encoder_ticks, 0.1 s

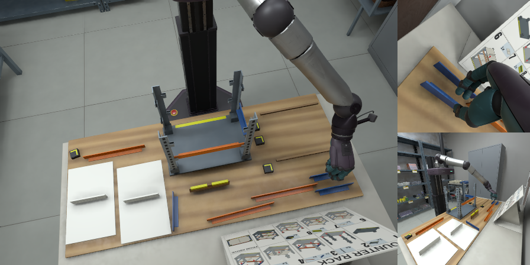R joints -23 105 40 35 71 -46 -94, 666 318 56, 5 -20 -98, 100 1 5, 14, tips 15 32 124, 24 61 125, 7 62 125, -10 40 66, -22 40 59. Torso joints 975. Base. Camera 931 -137 992, -47 4 -88, 19 98 -5
1787,3243,2502,2444,2852,1522,979,14,15,32,124,24,61,125,7,62,125,-10,40,66,-22,40,59,975,0,0,2048

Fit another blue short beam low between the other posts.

1755,3301,2513,2349,2866,1540,942,14,15,33,124,24,62,125,7,62,125,-10,40,66,-21,40,59,975,0,0,2048
